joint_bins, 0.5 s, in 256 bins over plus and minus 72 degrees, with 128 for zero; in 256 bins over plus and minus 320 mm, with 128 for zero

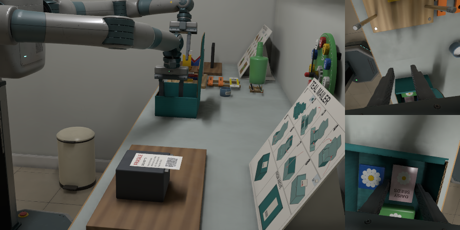R joints 89 -8 -102 66 -87 79 -19, 621 161 857, 0 0 -100, -100 -4 0, 61. L joints 90 67 -81 76 -73 94 -77, 612 512 1001, 1 -34 -94, 100 3 0, 40. Torso joints 684. Base. Camera 869 -1443 1332, -14 94 -30, 99 16 3

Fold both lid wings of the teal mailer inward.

140 129 136 130 136 138 128 122 128 128 128 128 128 128 128 79 128 128 128 128
